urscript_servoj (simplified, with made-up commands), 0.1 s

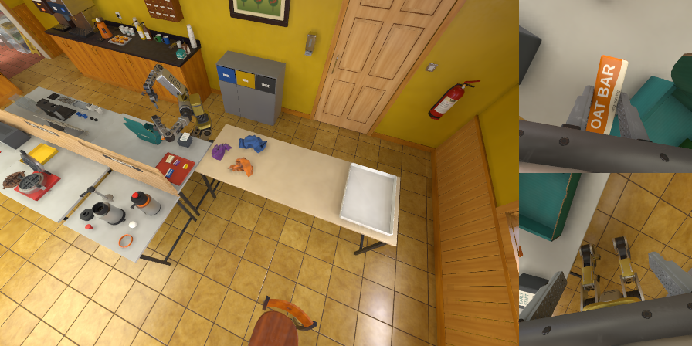R joints 145 23 -110 103 -41 86 -112, 336 -57 302, 0 0 -100, 0 -100 0, 110. L joints 93 55 -85 125 -91 105 -34, 360 235 121, 4 20 -98, 98 -22 -1, 32. Torso joints 336. Base. Camera -258 1918 1733, -13 -49 -86, -96 28 -1
right: servoj([2.5286, 0.3974, -1.9263, 1.7905, -0.7095, 1.5009, -1.9463])
right: rq_move(0)
left: servoj([1.6146, 0.9650, -1.4851, 2.1867, -1.5909, 1.8350, -0.5861])
left: rq_move(180)
set_torso([0.336])
set_base([0.000, 0.000, 0.0000])

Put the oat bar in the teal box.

right: servoj([2.5279, 0.3976, -1.9265, 1.7912, -0.7097, 1.4997, -1.9462])
left: servoj([1.6307, 0.7910, -1.5128, 2.0412, -1.6189, 1.8057, -0.6771])
left: rq_move(184)
